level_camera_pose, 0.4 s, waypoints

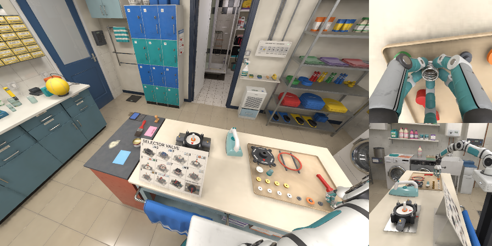R 863 836 246, 0 100 0, -25 0 97, 25, tips 0 -21 147, 19 -6 147, 12 16 147, -13 17 147, -20 -6 147. Base. Head 15 41. Camera 861, 0 66 75, 100 0 0
R716709312500600500475500597025t500500500i500500500m500500500r500500500l500500500 B500500500 E500500

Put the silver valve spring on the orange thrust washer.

R711689315500600500475500597011t500512494i483506491m488485490r512486490l516505492
